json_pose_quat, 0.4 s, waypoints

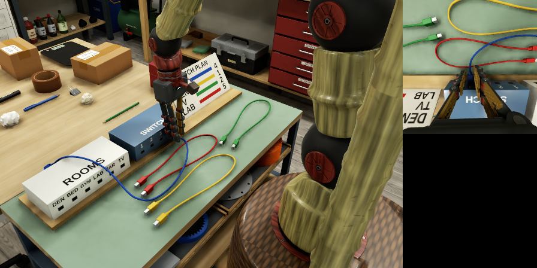R 510 -122 54, -8 0 -100, -2 100 0, 22. Base. Camera -49 496 670, 48 -64 -60, -79 -61 0
{"arm": {"position": [0.510, -0.122, 0.054], "rotation": [0.041, 0.010, -0.999, 0.002], "gripper": 0.022}, "base": [0.000, 0.000, 0.000]}

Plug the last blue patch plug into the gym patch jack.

{"arm": {"position": [0.517, -0.102, 0.123], "rotation": [0.043, 0.012, -0.999, 0.002], "gripper": 0.062}}
